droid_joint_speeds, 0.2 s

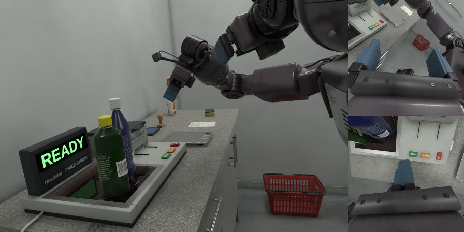R joints 87 45 -40 109 -118 99 55, 662 -64 260, 52 17 -84, 26 -96 -3, 0. L joints -23 103 71 141 -43 27 3, 405 172 391, 39 -87 -29, -84 -47 26, 94. Torso joints 191. Camera 380 702 374, 33 -92 -22, -94 -32 -10

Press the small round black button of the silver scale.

[-0.28, 0.50, 0.05, 0.33, 0.16, 0.02, 0.30, 1.00, 0.00, 0.01, -0.02, -0.01, 0.02, -0.01, -0.03, 0.00, 0.000]
